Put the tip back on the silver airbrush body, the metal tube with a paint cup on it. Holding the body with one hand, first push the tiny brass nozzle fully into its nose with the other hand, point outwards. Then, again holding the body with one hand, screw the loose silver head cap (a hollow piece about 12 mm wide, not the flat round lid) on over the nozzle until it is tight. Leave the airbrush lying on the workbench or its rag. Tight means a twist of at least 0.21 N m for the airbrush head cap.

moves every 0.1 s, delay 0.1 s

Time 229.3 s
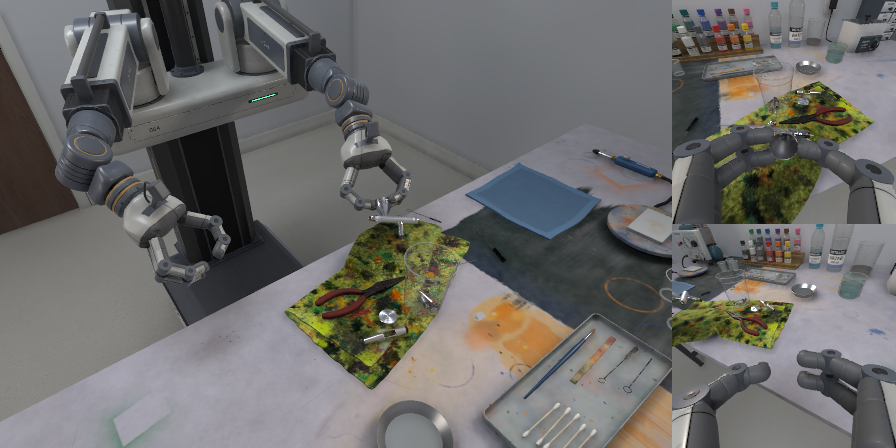C539 R446611363576553462456500410025t500478630i512520631m488520630e394576411 L513613398524549416403503474017t500519629i512483630m488486630e487577471

L506501501489491497500
L506502501490490496500
L505502500490490496500
L504502500490489496500
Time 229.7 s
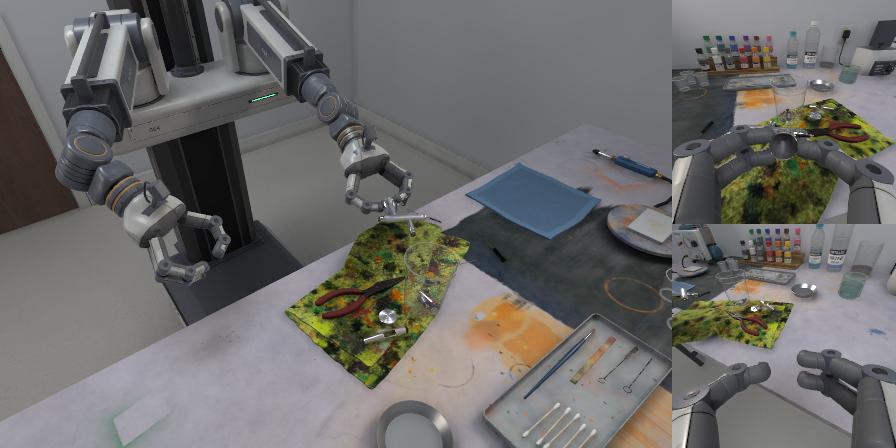C539 R446611363576553462456500410025t500478630i512520631m488520630e394576411 L516614399537534414408503461017t500519629i512483630m488486630e483585473

L504503500492488496500
L504503500494488496500
L504504499495487496500
L504504499496486496500
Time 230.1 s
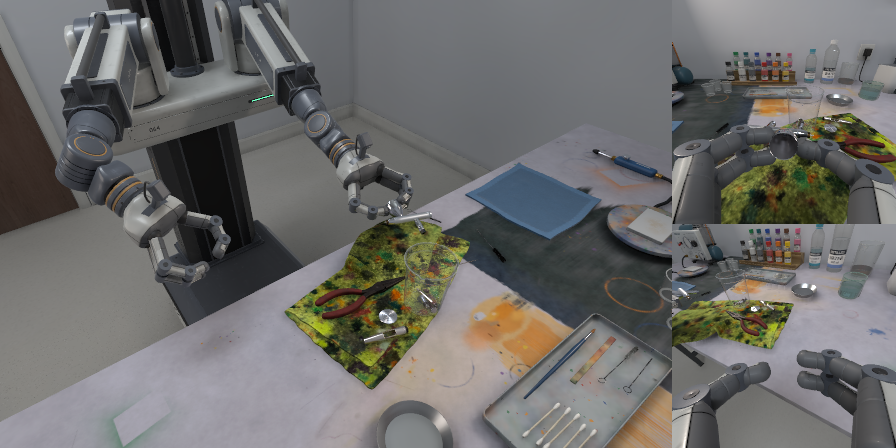C539 R446611363576553462456500410025t500478630i512520631m488520630e394576411 L518615398553523418416503446017t500519629i512483630m488486630e477592471

L504504498497486497500
L503505498497486497500
L503506498498485497500
L503505498499484497500
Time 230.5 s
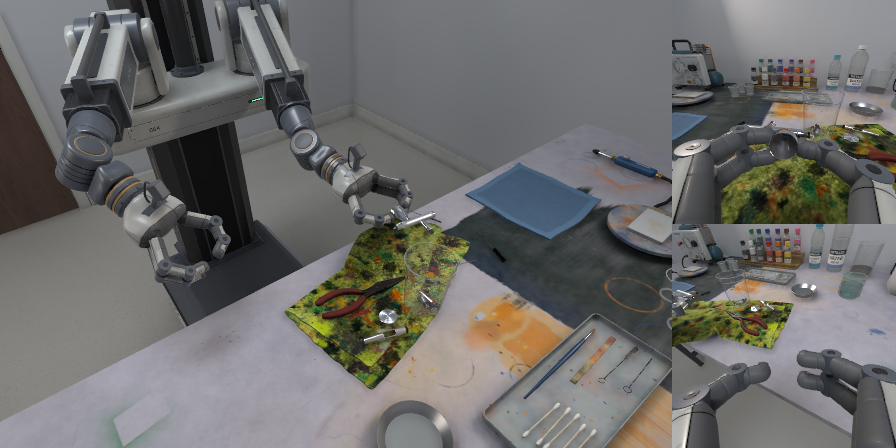C539 R446611363576553462456500410025t500478630i512520631m488520630e394576411 L520617398570516430429504430017t500519629i512483630m488486630e472598464

L503505497501484498500
L502506497501484499500
L502507497502483500500
L502507497503482500500
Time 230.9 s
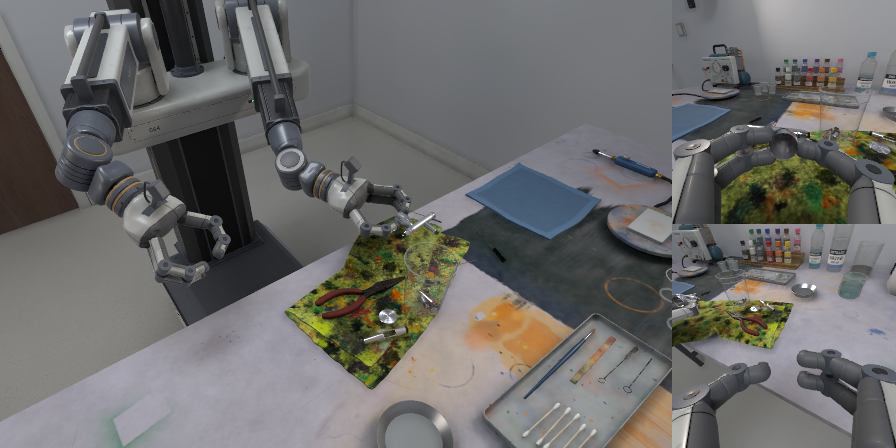C539 R446611363576553462456500410025t500478630i512520631m488520630e394576411 L522620397583515446444506417017t500519629i512483630m488486630e466602453

L502507496504481501500
L502507496505481502500
L501506496505484503500
L501505497504488502500
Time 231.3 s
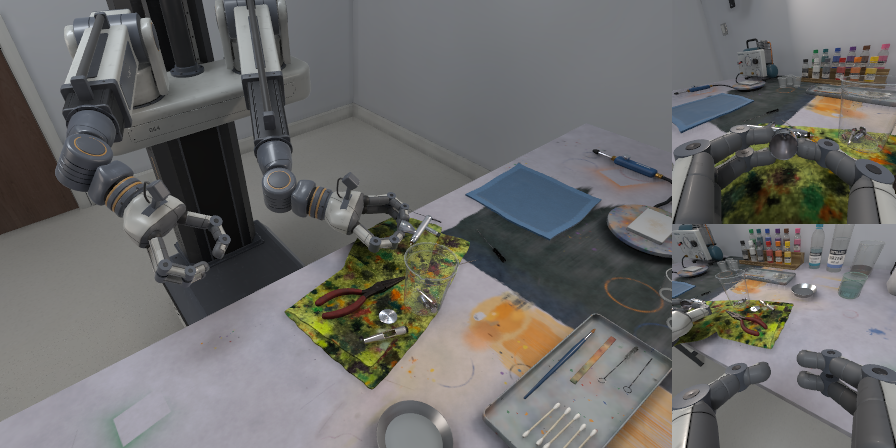C539 R446611363576553462456500410025t500478630i512520631m488520630e394576411 L523624396595519474471512405017t500519629i512483630m488486630e462604438

L501505499502493501500
L501507501501497501500
L500507502
L500505501
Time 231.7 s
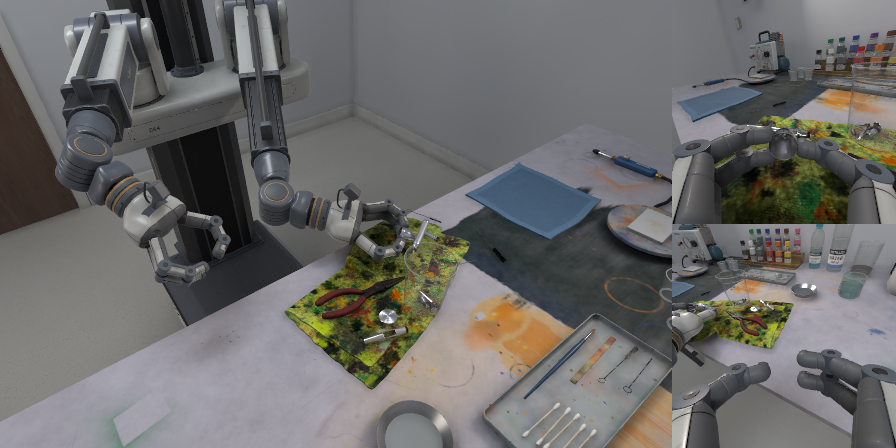C539 R446611363576553462456500410025t500478630i512520631m488520630e394576411 L523628395596522483479514403017t500519629i512483630m488486630e462605430

L500503500
L500502500
L500502501
hold
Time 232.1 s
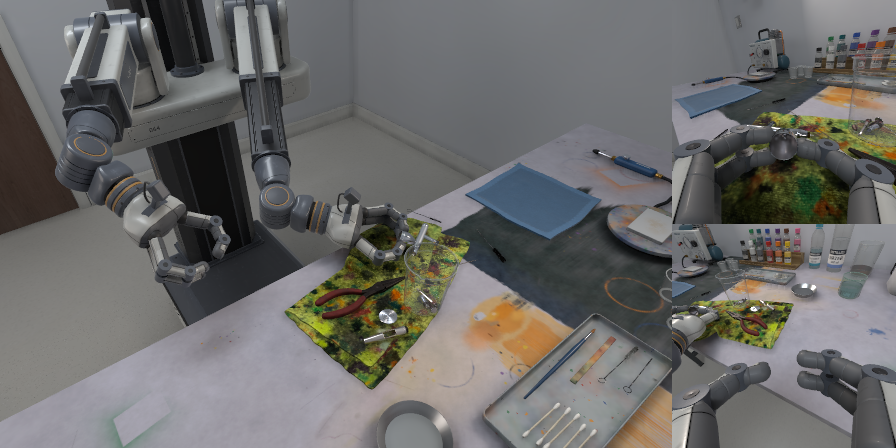C539 R446611363576553462456500410025t500478630i512520631m488520630e394576411 L523629395596522483479514403017t500519629i512483630m488486630e462607430

L500500501
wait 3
L500500501t500494498i500508496m500505498
L500502501t500501500i500501500m500501500
Lt500502500i500499500m500498500
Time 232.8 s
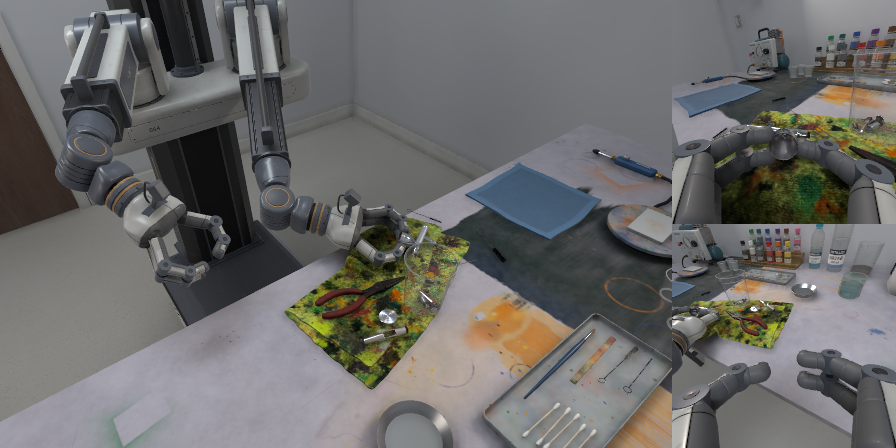C539 R446611363576553462456500410025t500478630i512520631m488520630e394576411 L524630395596522483479514403017t500519630i512483631m488486630e462608430

Lt500502500i500497500m500497500
Lt500503500i500496500m500495500
Lt500507501i500493500m500490500
Lt500506500i500495500
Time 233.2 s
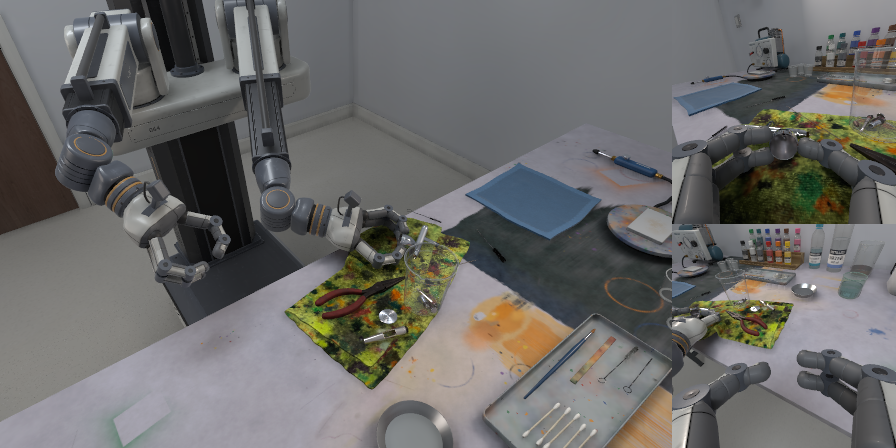C539 R446611363576553462456500410025t500478630i512520631m488520630e394576411 L524631395596522483479514403023t500522630i512480631m488483631e462608430

Lt500503499m500494500
Lt500500499m500498500
hold
hold
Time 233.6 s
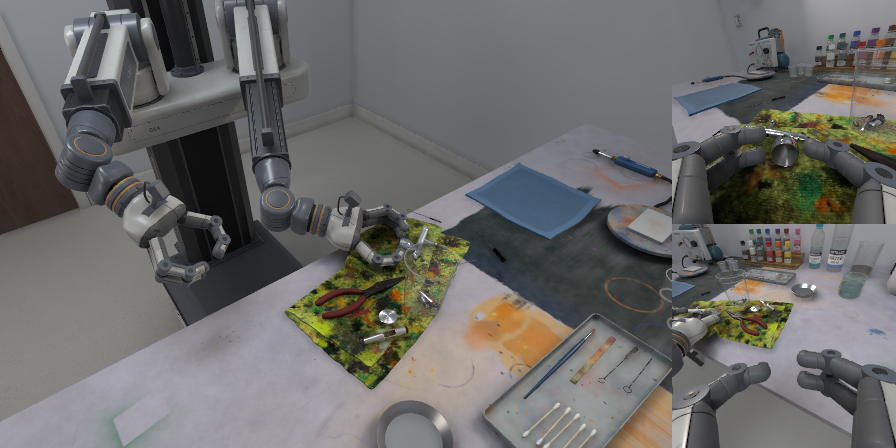C539 R446611363576553462456500410025t500478630i512520631m488520630e394576411 L524631395596522483479514403034t500527629i512475631m488475631e462608430

L499499501
L497498502
L494496502
L491492502
L490489503
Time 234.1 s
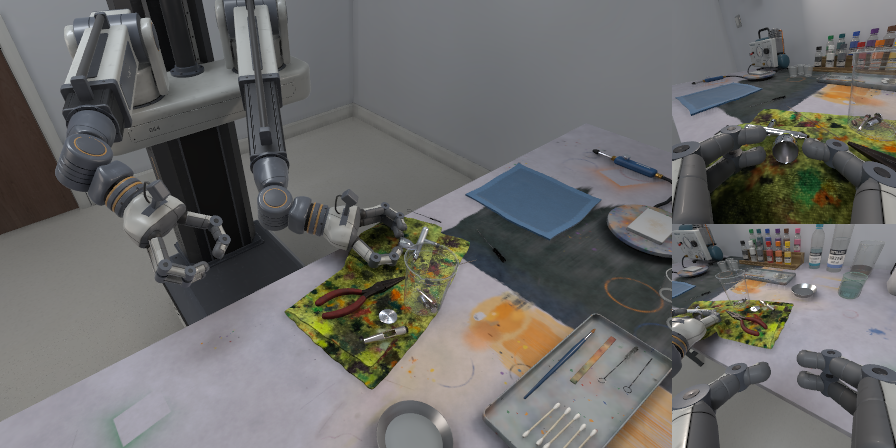C539 R446611363576553462456500410025t500478630i512520631m488520630e394576411 L522630396596522483479514403034t500526630i512475631m488475631e461608430

L492484503
L496480502
L501473501500502502500
L507471501500504505500
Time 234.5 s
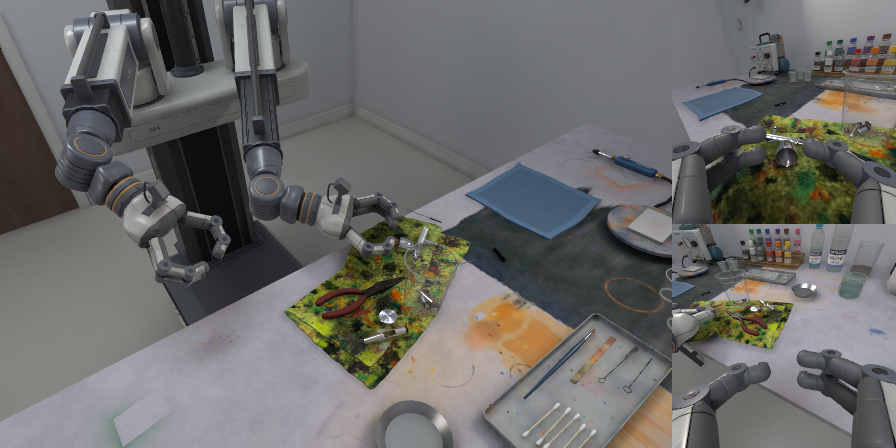C539 R446611363576553462456500410025t500478630i512520631m488520630e394576411 L519623396596522482479514403034t500526630i512475631m488475631e458603431

L516481501501506509500
L523496500502507512500
L527504500502508513500
L527505500501509514500
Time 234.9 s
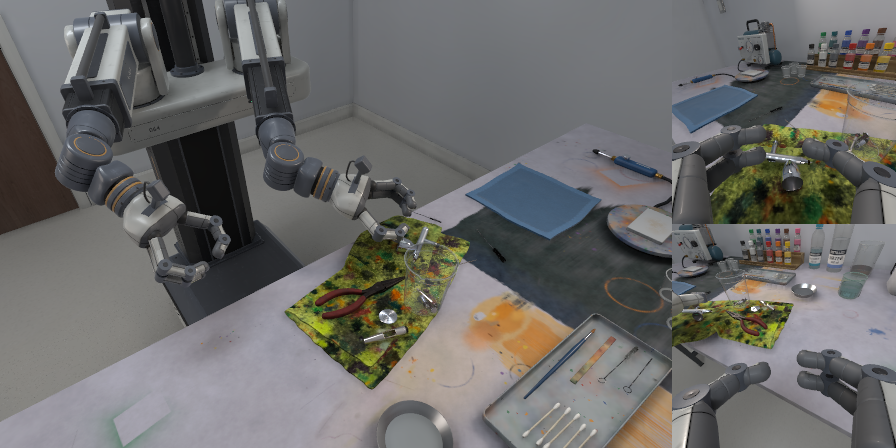C539 R446611363576553462456500410025t500478630i512520631m488520630e394576411 L525618396591533476470513405034t500526630i512475631m488475631e465592435

L527505500501509514500
L527505499501509514500
L527505499502509514500
L526505500502509513500
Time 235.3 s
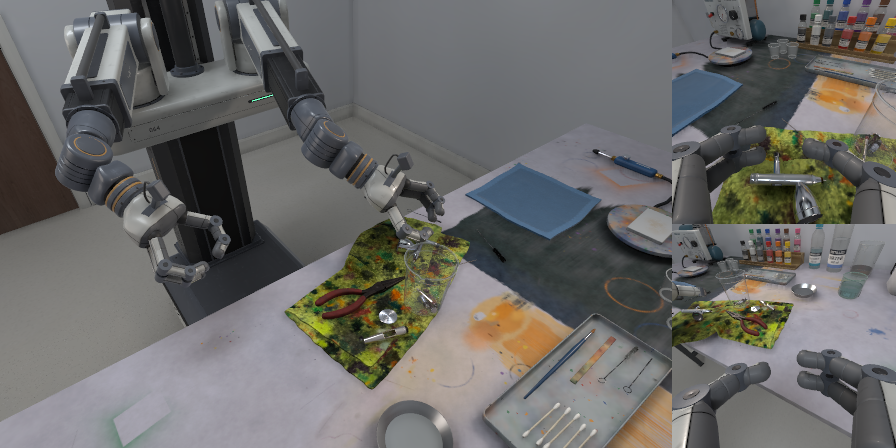C539 R446611363576553462456500410025t500478630i512520631m488520630e394576411 L538622395577553465455506411034t500526630i512475631m488475631e480585440

L521503500501507511500
L515502500500505508500
L508500500500503504500
hold
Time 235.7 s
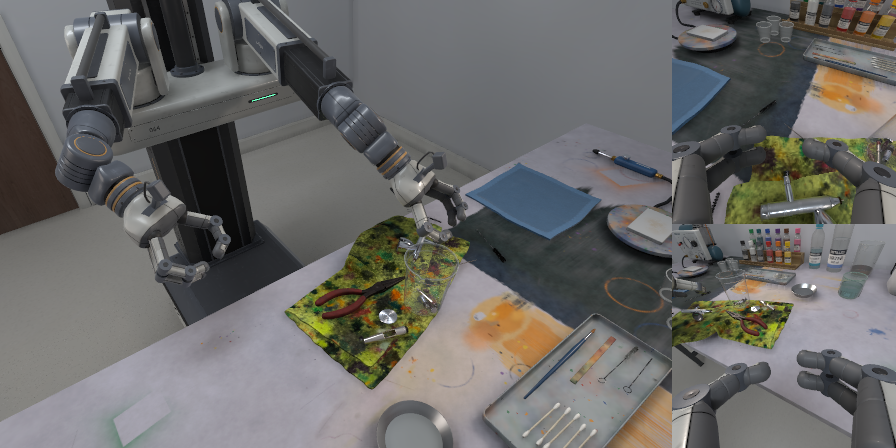C539 R446611363576553462456500410025t500478630i512520631m488520630e394576411 L545624395566563460447501415034t500526630i512475631m488475631e494581442

hold
hold
L500502500t500494500i500509500m500508500
L500505499i500510500m500511500
L500508497i500505500m500505500
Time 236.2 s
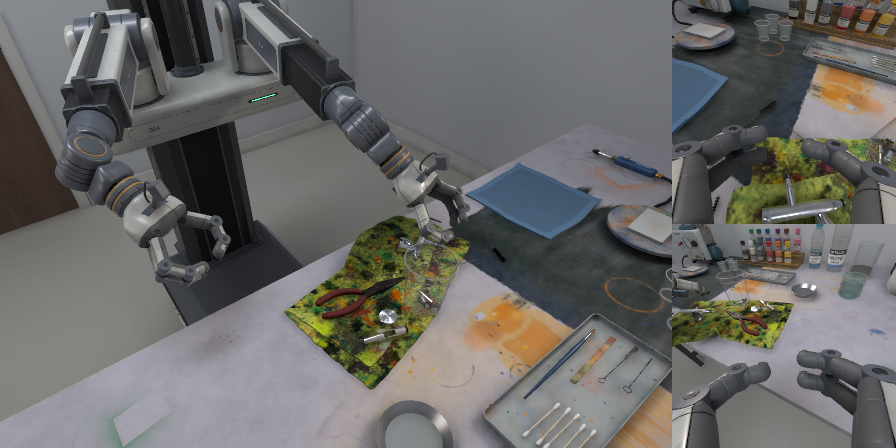C539 R446611363576553462456500410025t500478630i512520631m488520630e394576411 L546625395565564459446500416028t500524630i512479631m488478631e496581443

L500510496t500497500i500505500m500505500
L501511496
L501511496t500498500
L501509498t500496500
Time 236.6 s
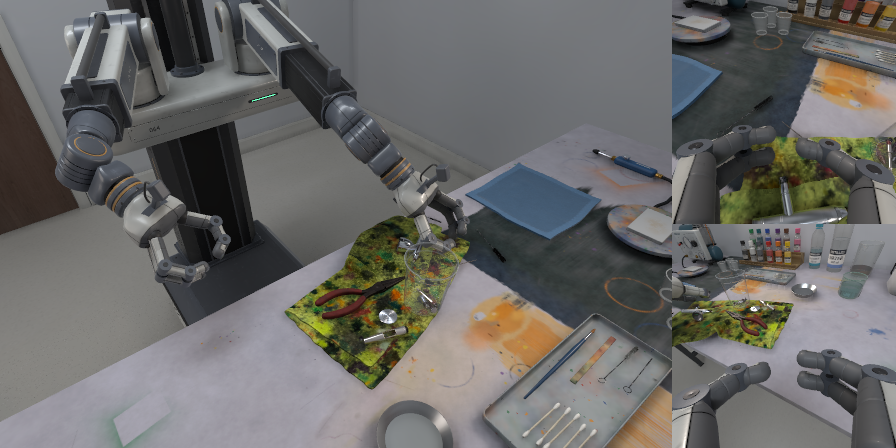C539 R446611363576553462456500410025t500478630i512520631m488520630e394576411 L546630393565564459447500415018t500520630i512485631m488484631e496585441

L500508500t500501500
L500506501t500498499i500502499m500503499
L500504501t500498500i500500499m500501500
L500502500t500497499i500502499m500502499
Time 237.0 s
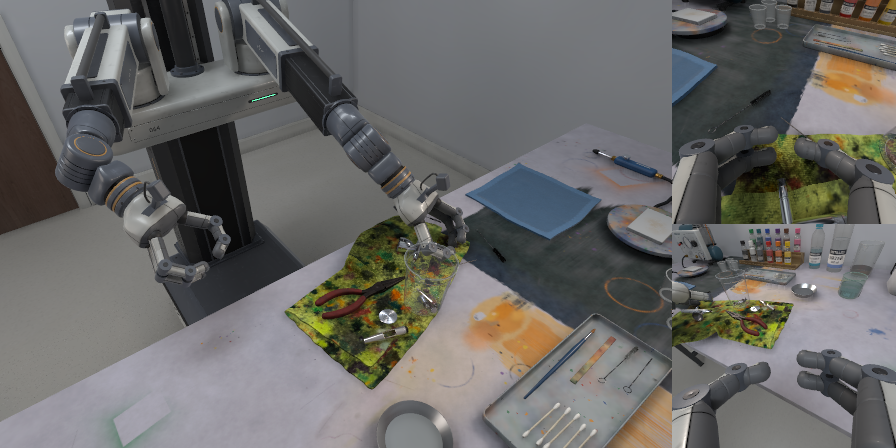C539 R446611363576553462456500410025t500478630i512520631m488520630e394576411 L546633392565564459446500416015t500518629i512486631m488486630e496588440

L501500499t500498500i500499500m500499500
L503499497500501500500
L505499495m500498501
L506499494499502500500
